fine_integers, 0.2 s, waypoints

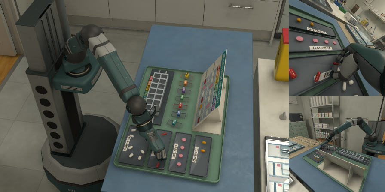R 577 -460 6, 5 3 -100, 67 -74 1, 12, tips 17 28 106, 18 66 108, 6 44 74. Base. Camera 780 -1377 1275, -19 69 -70, 97 23 -3
57674,-46004,572,-29183,-11265,-960,1184,1739,2782,10649,1756,6575,10775,647,4358,7430,0,0,0

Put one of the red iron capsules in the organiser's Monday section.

57729,-45995,330,-29210,-11248,-937,1214,1740,2718,10655,1765,6581,10762,646,4371,7378,7,0,-6
